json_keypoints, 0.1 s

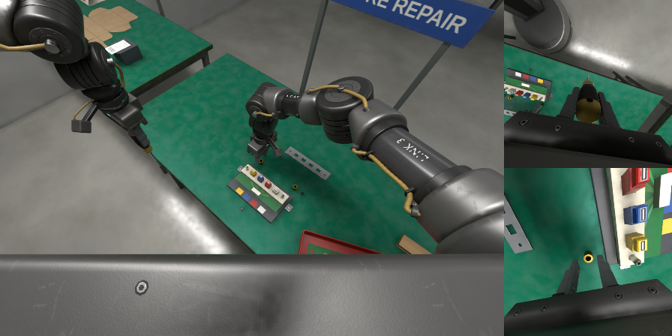R 570 -37 825, 0 0 -100, -74 68 0, 33. L 471 301 1075, -1 0 -100, 60 80 0, 32. Base. Head 0 60. Camera 117 0 1527, 50 0 -87, 0 -100 0
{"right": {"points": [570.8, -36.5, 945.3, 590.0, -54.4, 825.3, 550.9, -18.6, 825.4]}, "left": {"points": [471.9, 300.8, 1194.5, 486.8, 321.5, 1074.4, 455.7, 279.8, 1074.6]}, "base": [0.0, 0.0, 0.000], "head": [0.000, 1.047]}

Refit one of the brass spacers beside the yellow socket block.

{"right": {"points": [570.8, -36.4, 942.1, 590.2, -54.4, 822.1, 551.1, -18.6, 822.1]}, "left": {"points": [471.7, 300.8, 1194.8, 477.0, 308.7, 1074.8, 465.1, 292.6, 1074.9]}}
